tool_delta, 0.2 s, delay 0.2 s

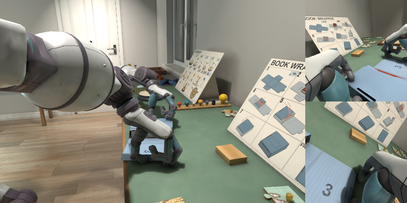R -6 343 527, -6 99 -11, 98 3 -22, 29, tips 24 24 135, 25 91 135, 9 55 93. L 24 317 798, -7 85 -52, -79 27 55, 26, tips 24 -26 133, 25 -91 135, 8 -54 93. Base. Camera 1145, -1 28 96, 100 3 0

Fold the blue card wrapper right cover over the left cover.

R505500497522508489501t505500499i500500500m500500501 L496506512497501499497t500500500i500506501m500500500 B500500500
